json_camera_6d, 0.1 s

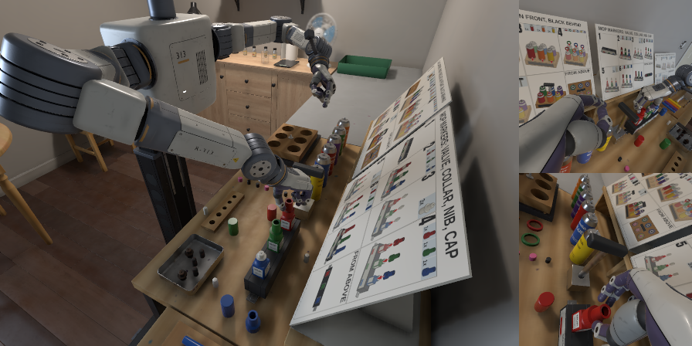R 79 78 681, 4 79 61, 85 -35 40, 28, tips 15 26 124, 24 68 125, 6 68 125, -10 40 66, -21 39 59. L 161 -228 835, -56 83 -3, -68 -43 59, 0, tips 33 -78 95, 28 -110 121, 5 -40 64, -9 -38 59, -22 -37 55. Base. Camera 601, -1 -80 -60
{"right": {"position": [0.079, 0.078, 0.681], "rotation": [-0.530, -0.501, 0.684, 0.847, -0.352, 0.399], "gripper": 0.028, "thumb": [0.015, 0.026, 0.124], "index": [0.024, 0.068, 0.125], "middle": [0.006, 0.068, 0.125], "ring": [-0.010, 0.040, 0.066], "little": [-0.021, 0.039, 0.059]}, "left": {"position": [0.161, -0.228, 0.835], "rotation": [-0.478, -0.353, -0.804, -0.677, -0.435, 0.594], "gripper": 0.000, "thumb": [0.033, -0.078, 0.095], "index": [0.028, -0.110, 0.121], "middle": [0.005, -0.040, 0.064], "ring": [-0.009, -0.038, 0.059], "little": [-0.022, -0.037, 0.055]}, "base": [0.000, 0.000, 0.000]}

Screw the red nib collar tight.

{"right": {"position": [0.078, 0.079, 0.681], "rotation": [-0.703, -0.419, 0.575, 0.710, -0.454, 0.538], "gripper": 0.028, "thumb": [0.015, 0.025, 0.124], "index": [0.024, 0.068, 0.125], "middle": [0.006, 0.068, 0.125], "ring": [-0.010, 0.040, 0.066], "little": [-0.021, 0.039, 0.059]}, "left": {"position": [0.161, -0.227, 0.834], "rotation": [-0.479, -0.353, -0.804, -0.677, -0.434, 0.594], "gripper": 0.000, "thumb": [0.033, -0.078, 0.095], "index": [0.028, -0.111, 0.121], "middle": [0.005, -0.041, 0.064], "ring": [-0.010, -0.038, 0.058], "little": [-0.022, -0.037, 0.054]}, "base": [0.000, 0.000, 0.000]}
